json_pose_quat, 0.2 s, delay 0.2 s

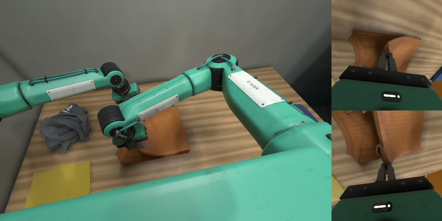R 369 37 952, 0 -25 -97, 1 -97 25, 7. L 571 42 949, -1 -25 -97, 1 -97 25, 7. Base. Head -12 54. Camera 127 -15 1509, 57 -12 -82, -20 -98 0
{"right": {"position": [0.369, 0.037, 0.952], "rotation": [0.126, 0.992, 0.004, 0.002], "gripper": 0.007}, "left": {"position": [0.571, 0.042, 0.949], "rotation": [0.124, 0.992, 0.003, -0.003], "gripper": 0.007}, "base": [0.000, 0.000, 0.000], "head": [-0.202, 0.951]}

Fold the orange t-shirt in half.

{"right": {"position": [0.370, 0.085, 0.902], "rotation": [0.209, 0.978, -0.001, 0.004], "gripper": 0.004}, "left": {"position": [0.573, 0.088, 0.899], "rotation": [0.207, 0.978, 0.000, -0.002], "gripper": 0.006}}
